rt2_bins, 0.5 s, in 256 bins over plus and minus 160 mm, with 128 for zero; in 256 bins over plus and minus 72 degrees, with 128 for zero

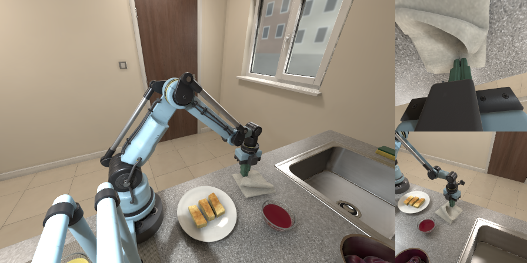R 445 1 929, 0 0 -100, -98 17 0, 2. Camera 40 -358 1404, 39 79 -47, 90 -44 0

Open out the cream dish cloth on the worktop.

0 127 112 163 128 127 128 243
